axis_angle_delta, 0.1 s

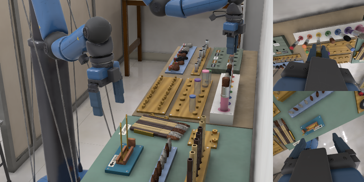R 520 -390 199, 12 0 -99, 0 -100 0, 94. L 624 302 194, 0 0 -100, -5 -100 0, 19. Base. Camera 1201 -1242 704, -52 76 -39, 83 56 -2

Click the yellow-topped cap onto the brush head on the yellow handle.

right position: 0.0 0.0 0.0
left position: 0.0 0.0 -0.1; gripper: 0.0
base: 0.0 0.0 0.0
